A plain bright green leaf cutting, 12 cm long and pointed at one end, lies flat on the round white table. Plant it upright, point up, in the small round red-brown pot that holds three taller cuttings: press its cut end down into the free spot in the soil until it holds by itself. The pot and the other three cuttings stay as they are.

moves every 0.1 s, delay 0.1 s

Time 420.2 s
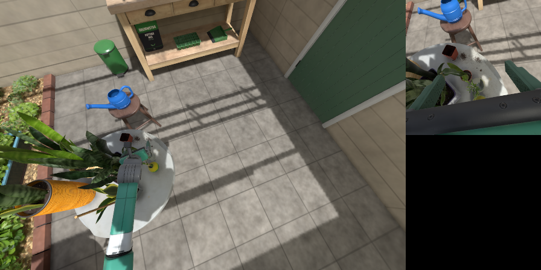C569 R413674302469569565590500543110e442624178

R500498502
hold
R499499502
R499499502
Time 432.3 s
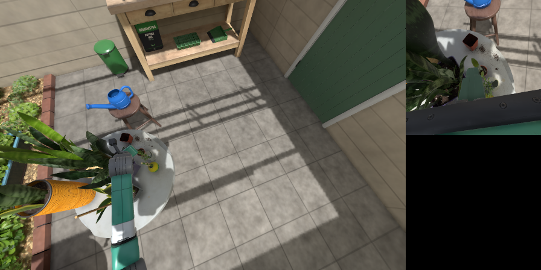C569 R399673299456576549574500567000e447628187

hold
R500501501
hold
hold
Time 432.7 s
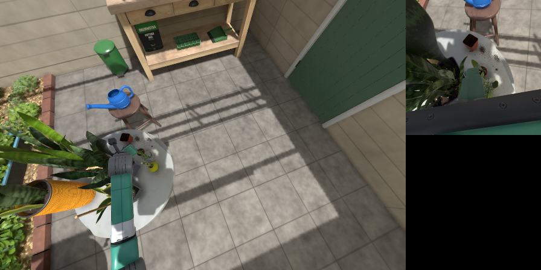C569 R398673300456576548574500567000e446628187

hold
hold
R499500500
hold
hold
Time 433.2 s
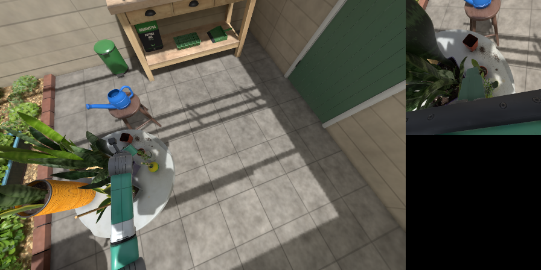C569 R398673300456576548574500567000e446628187

hold
hold
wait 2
R500501501
hold
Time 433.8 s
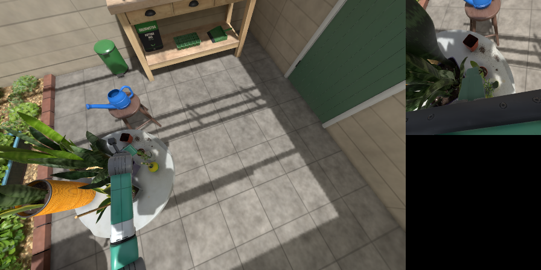C569 R398673300456575549574500567000e446628187

R500500501
R500500501
R500500502
R501501502
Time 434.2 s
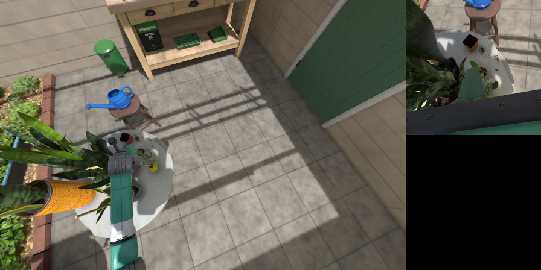C569 R398673300456575549574500567000e446628188

hold
R501500501
R500500501
hold
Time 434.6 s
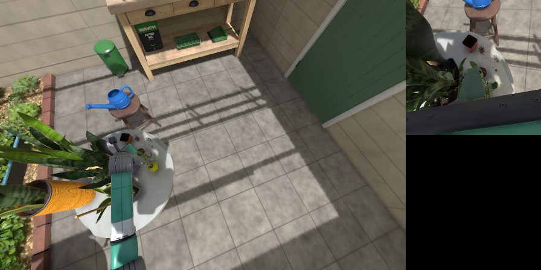C569 R398673301456575549574500567000e446628188

R500501501
hold
hold
hold
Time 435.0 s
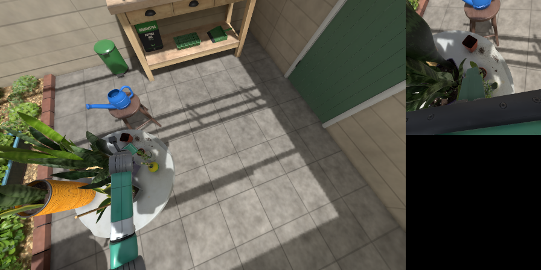C569 R398673301456575549574500567000e445628189

hold
hold
hold
hold
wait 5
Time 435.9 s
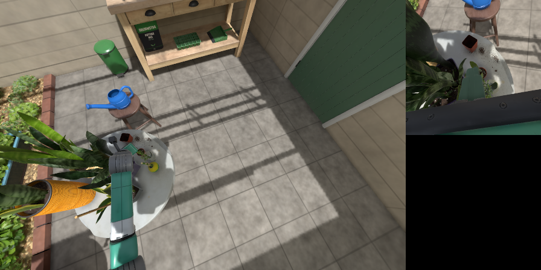C569 R398673301456575549574500567000e445628189

hold
R501500500
hold
R500500501
hold
R500500501
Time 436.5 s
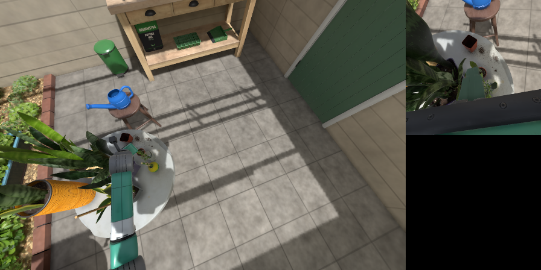C569 R399673301456575549574500567000e445627189

hold
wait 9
R501499500
hold
R501499499
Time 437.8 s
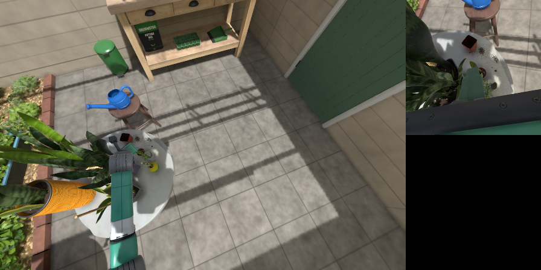C569 R399673302456575549574500567000e445627189

R501498498
R502498497
R503499497
R504499496
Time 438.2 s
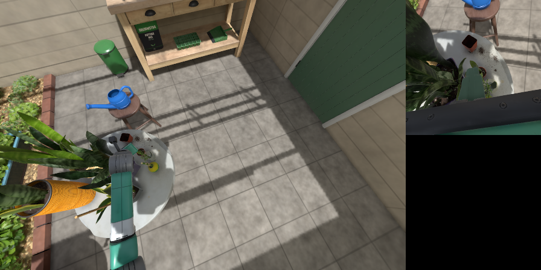C569 R399672301456576548574500567000e446628188

R503499496
R502500497
hold
hold
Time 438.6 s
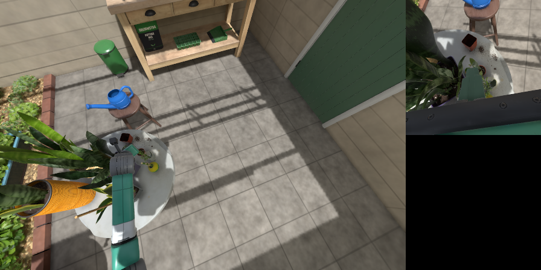C569 R401672299456575548574500567000e447628187

R500500500
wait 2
R503500495500501500510
R507501492500503500540e507505490
R512505495500507499540e505503490
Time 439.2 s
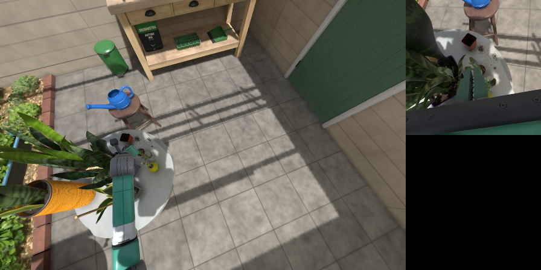C569 R402672298456575549575500567015e447629186

R516508502499511499540
R516509505498513499540e487490495
R516511507498513499540e478484496
R510514505499512499526e474480497
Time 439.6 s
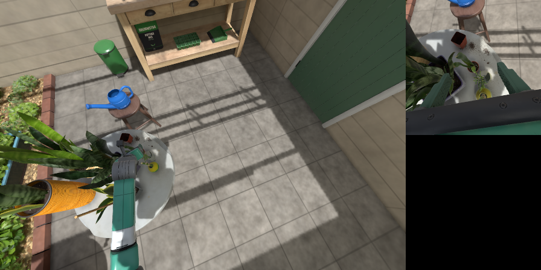C569 R408675299465577554584500554095e446628182

R505516502499512499500e475479497
R501515499500510499500e479481497
R499512498500508499500e483485498
R498510497500505499500e487488499
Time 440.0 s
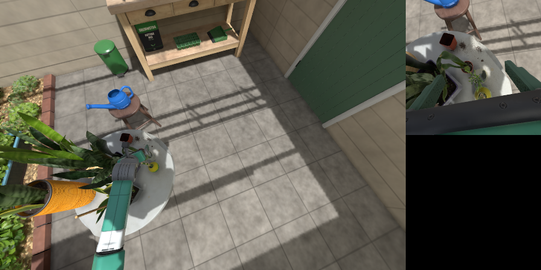C569 R410681299474577557591500542110e437620181

R498507498500503500500e490490500
R499503500500502500500
R499501502
R499500503
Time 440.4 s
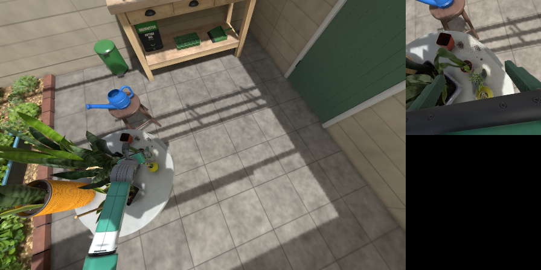C569 R409684299477578559593500536110e432616181

R498499502
R499499502
R499499501
hold
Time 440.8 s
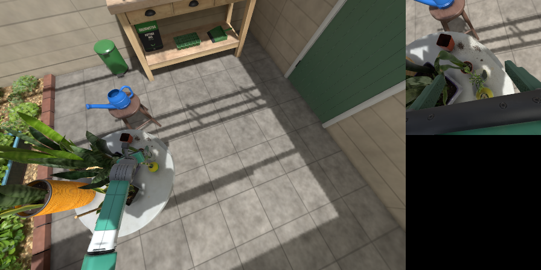C569 R409684300477578559593500536110e432615182

hold
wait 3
R500499501
R499499502
R499499502
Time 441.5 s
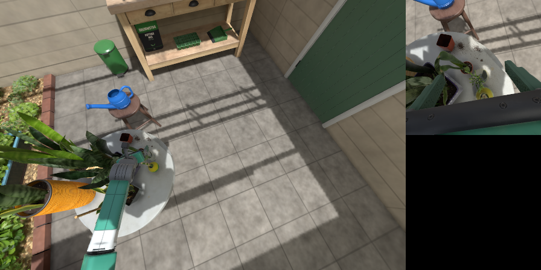C569 R409683300477578559593500536110e432615182

R499499502
hold
R499499502
hold
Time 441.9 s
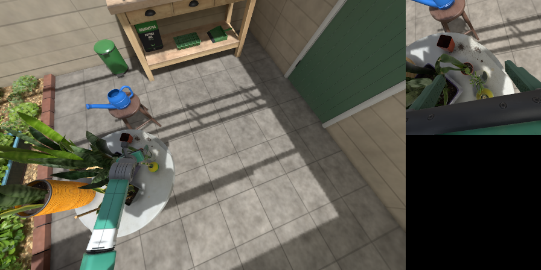C569 R408683301477578559593500536110e431615183

R500499502
R500500502
R499500502
R499499502
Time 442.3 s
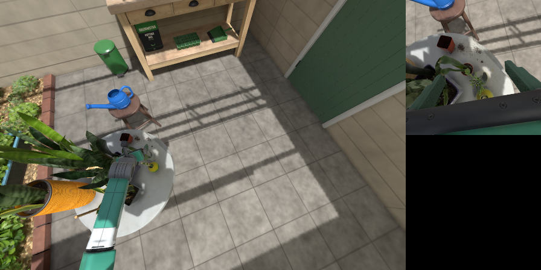C569 R408683301477578559593500536110e431615184

R500499502
R500499503
hold
R500501502
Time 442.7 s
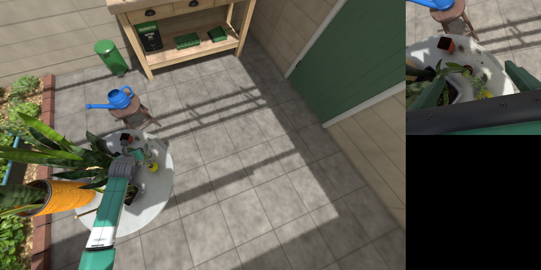C569 R408682303477578559593500536110e431614185

R500500502
R500500502
R500500502
R500500502
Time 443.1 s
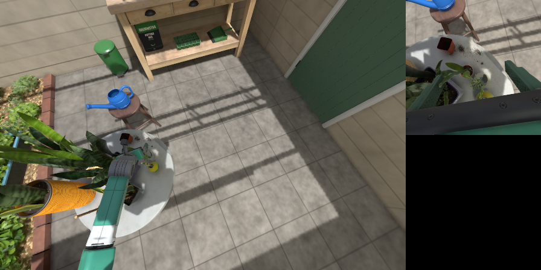C569 R408682303477578559593500536110e431614186

R500500503
R500500502
R500500502
R500499502
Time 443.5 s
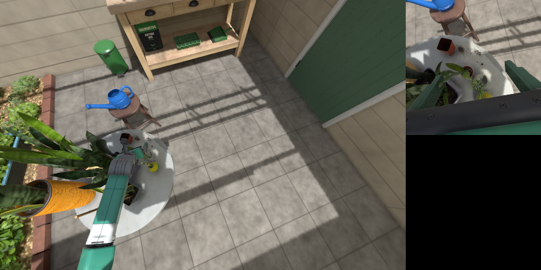C569 R408682304477578559593500536110e430614187

R500499502
hold
hold
hold
hold
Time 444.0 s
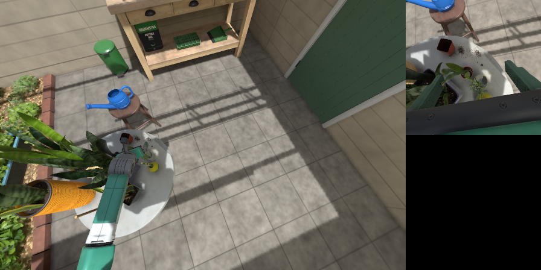C569 R408682305477578559593500536110e430614187

hold
R501500500500499500500
R501499499
R502498497500498500500
R502497497500497500500
R503497499500496500500
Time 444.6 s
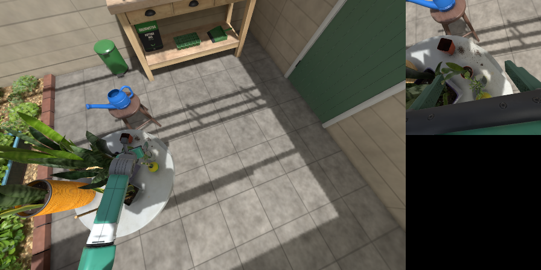C569 R408681304476578558593500538110e431614186

R502496501500496500500
R503497502500496500500
R503497502500497500500
R502498502500498500500
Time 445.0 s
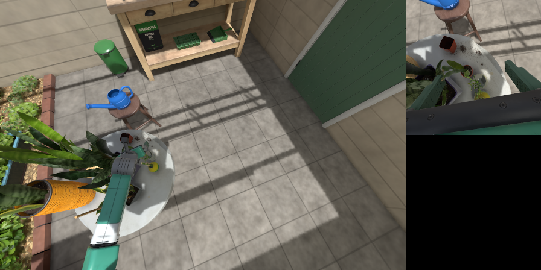C569 R409680304474578557591500542110e432616186

R501499502
R502500502500499500500
R502500502500498500500
R501500502500498500500
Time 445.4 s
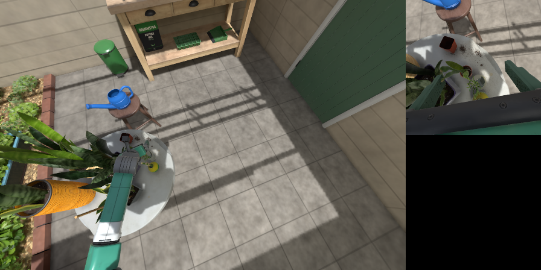C569 R410679305472578556589500545110e433617187

R501500502500498500500
R502500502500498500500
R503500502
R502500503500499500500e505505503
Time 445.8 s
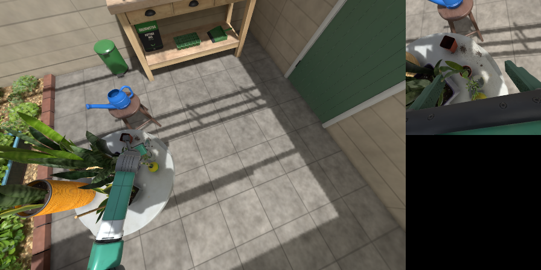C569 R411679306470578555588500548110e434618188

R501500502500498500500e505505503
R502500502
R501500501500499500500
R500500501500499500500
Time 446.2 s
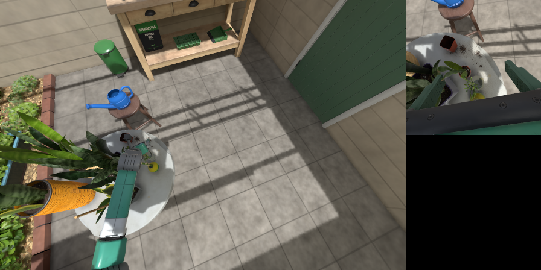C569 R411679307469578555587500549110e435619189

R500500500
R500497497500499500500
R500494493500498500500
R502490489500496500500
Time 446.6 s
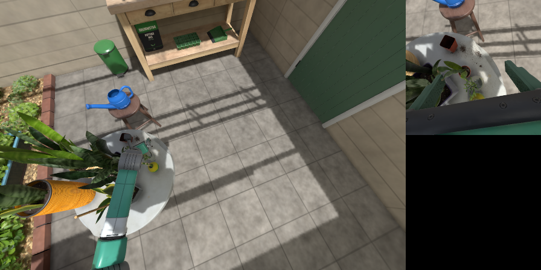C569 R412679307469578554586500550110e436620189

R503488488500494500473
R501490487500491500500
R496494487500488500460
R493498488500485500465
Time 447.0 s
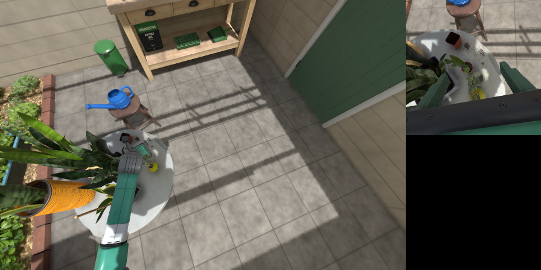C569 R412674302464578552582499558083e437621185

R491500489499484500460e514511503
R491501491499484500471
R491501494500485501481
R492501498500487501500
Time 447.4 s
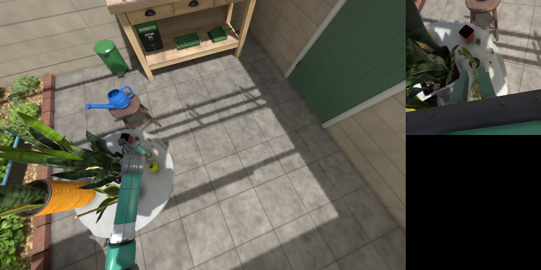C569 R409674297455578544569499572019e443625186

R493501502500489500494
R494501503500492500500
R496500503500495500500
hold
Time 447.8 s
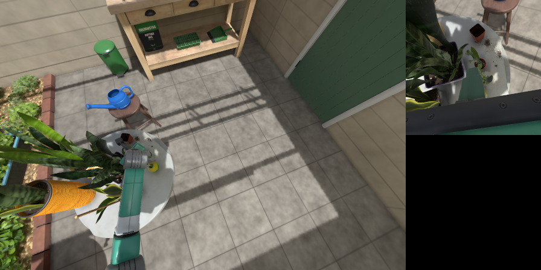C569 R406675297447578534554499584000e444627191

hold
hold
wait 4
R499500500
R498499501
